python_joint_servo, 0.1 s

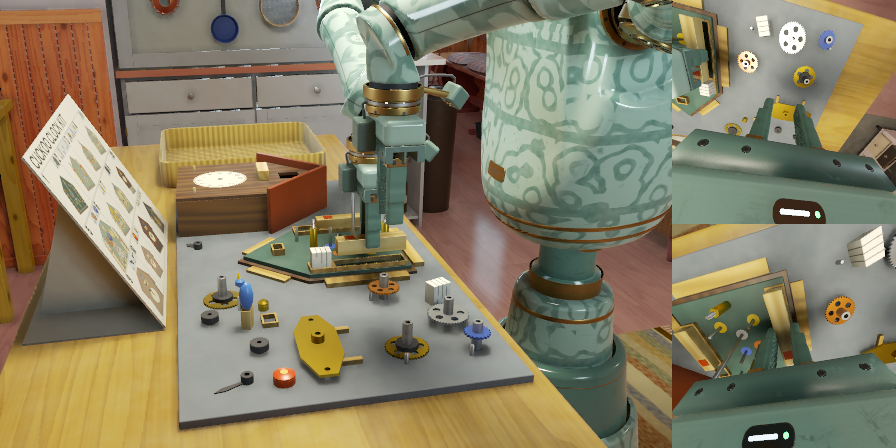R joints 94 -5 -114 86 -110 77 -111, 383 78 71, -1 1 -100, 1 100 1, 19. L joints 117 53 -122 119 119 -85 85, 405 251 178, 1 1 -100, 2 100 1, 29. Torso joints 387. Base. Camera 641 1027 475, -20 -91 -36, -98 21 -1
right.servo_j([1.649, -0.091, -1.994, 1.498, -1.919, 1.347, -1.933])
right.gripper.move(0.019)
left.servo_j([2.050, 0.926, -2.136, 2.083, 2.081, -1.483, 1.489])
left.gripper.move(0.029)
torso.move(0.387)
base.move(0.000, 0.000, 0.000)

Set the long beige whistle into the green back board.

right.servo_j([1.642, -0.092, -1.999, 1.496, -1.923, 1.341, -1.927])
right.gripper.move(0.000)
